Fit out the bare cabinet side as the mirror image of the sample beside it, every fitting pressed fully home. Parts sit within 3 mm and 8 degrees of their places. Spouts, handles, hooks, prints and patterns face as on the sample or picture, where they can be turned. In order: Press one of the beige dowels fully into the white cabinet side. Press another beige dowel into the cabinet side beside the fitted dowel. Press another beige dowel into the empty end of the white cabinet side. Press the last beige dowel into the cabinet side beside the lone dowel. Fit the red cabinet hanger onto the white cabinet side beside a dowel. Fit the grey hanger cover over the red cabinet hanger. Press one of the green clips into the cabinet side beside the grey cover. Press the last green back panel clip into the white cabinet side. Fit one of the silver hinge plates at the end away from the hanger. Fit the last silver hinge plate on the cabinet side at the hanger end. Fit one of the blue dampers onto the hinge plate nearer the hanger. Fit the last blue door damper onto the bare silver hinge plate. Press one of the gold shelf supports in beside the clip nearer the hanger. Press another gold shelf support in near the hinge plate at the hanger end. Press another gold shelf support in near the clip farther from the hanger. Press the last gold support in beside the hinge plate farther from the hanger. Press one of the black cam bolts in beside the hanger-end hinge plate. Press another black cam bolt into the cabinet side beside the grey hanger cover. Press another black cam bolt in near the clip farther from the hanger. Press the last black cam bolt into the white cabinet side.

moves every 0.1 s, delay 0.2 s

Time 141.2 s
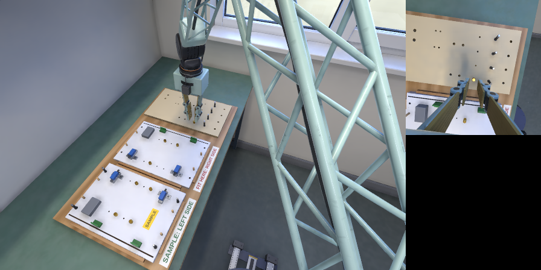C551 R488669415499600498593500462026e513497340

hold
R500500500
hold
hold
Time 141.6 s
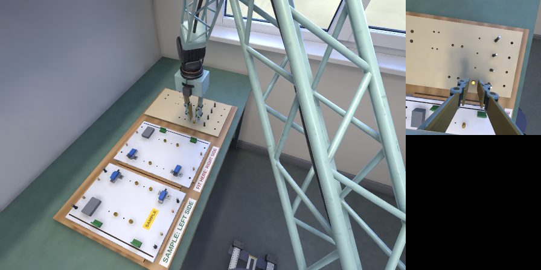C551 R489671415500600500593500462026e513498341

R500505500
R500511500
R500512500
R500508499
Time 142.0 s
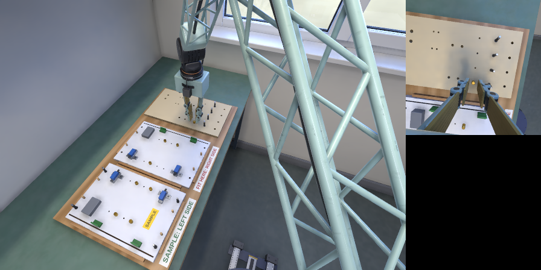C551 R489673415500600500593500462026e513499342

hold
hold
R500500500
hold
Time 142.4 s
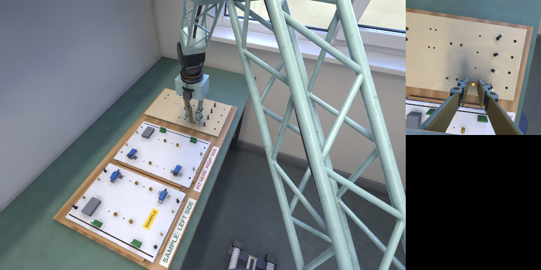C551 R489676415500600500593500462026e512501343

R500501500500500500474
hold
hold
hold
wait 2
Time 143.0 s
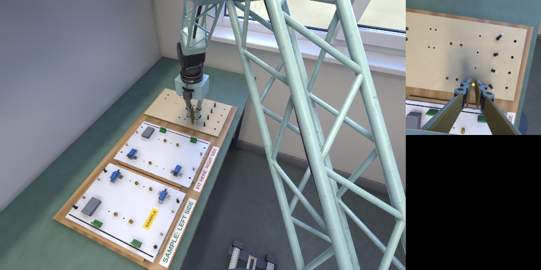C551 R489676415500600500593500462010e512501343

R500498500
R500492500
R499484497
R493478484
